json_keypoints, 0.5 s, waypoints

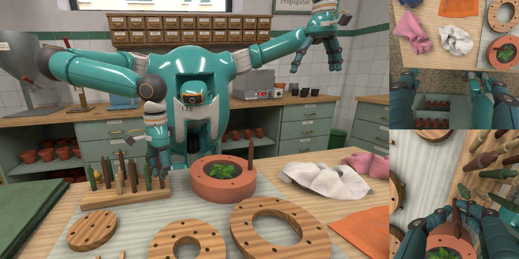R 425 -169 890, -3 0 -100, -94 -35 3, 6, tips 0 -12 146, 12 11 146, -12 10 147. L 370 337 1157, 0 0 -100, 0 -100 0, 126, tips 0 75 145, 12 -74 147, -12 -74 147. Base. Camera 900 -151 1160, -94 17 -30, 19 98 -4
{"right": {"points": [428.6, -168.3, 1010.0, 437.1, -164.2, 889.7, 413.1, -173.0, 890.4], "thumb": [0.0, -11.8, 145.5], "index": [11.5, 11.4, 146.3], "middle": [-11.5, 10.4, 147.0]}, "left": {"points": [369.8, 336.2, 1277.3, 370.2, 263.7, 1157.1, 370.2, 409.8, 1157.6], "thumb": [0.0, 75.1, 145.4], "index": [11.5, -74.0, 146.6], "middle": [-11.5, -74.0, 146.6]}, "base": [0.0, 0.0, 0.000]}

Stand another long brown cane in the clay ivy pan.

{"right": {"points": [428.5, -168.0, 1014.6, 434.5, -165.2, 894.4, 415.7, -172.1, 894.9], "thumb": [0.0, -7.4, 143.6], "index": [11.5, 10.1, 146.4], "middle": [-11.5, 6.5, 145.8]}, "base": [-0.1, 0.0, 0.000]}
